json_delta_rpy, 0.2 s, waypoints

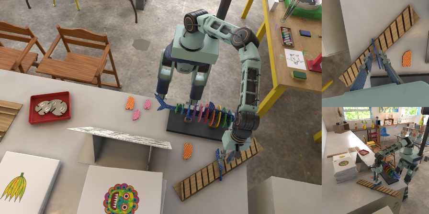R 694 222 117, 17 2 -99, 16 -99 0, 24. Base. Camera 1120 -94 1100, -55 -1 -83, -15 98 9

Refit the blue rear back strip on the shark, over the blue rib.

{"arm": {"position": {"x": 5.6, "y": 2.9, "z": -6.0}, "rotation": {"roll": 0.4, "pitch": -0.5, "yaw": 0.0}}, "base": {"forward": 0.1, "left": 0.6, "turn_left": 0.0}}
